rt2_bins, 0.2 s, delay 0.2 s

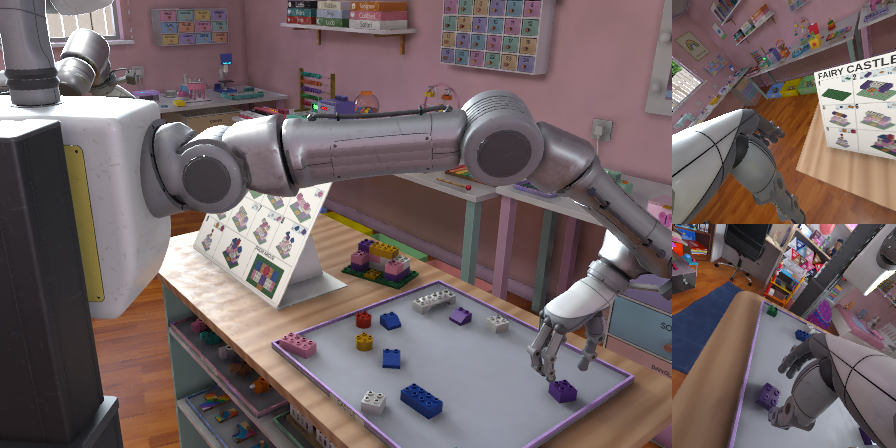R 148 -779 63, 0 0 -100, -36 93 0, 52, tips 13 17 134, 25 85 136, 7 85 135, -11 43 71. L 552 107 315, 0 0 -100, -100 0 0, 104, tips 9 10 133, 25 -112 135, 6 -113 135, -11 -113 131. Base. Camera -726 -490 634, 93 10 -36, 10 -99 0

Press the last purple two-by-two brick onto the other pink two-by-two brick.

0 128 128 120 128 128 128 143 129 131 128 128 124 128 128 125 128 128 128 128 128 128 128 128 128 128 0 128 128 128 128 128 128 128 128 128 128 128 128 128 128 128
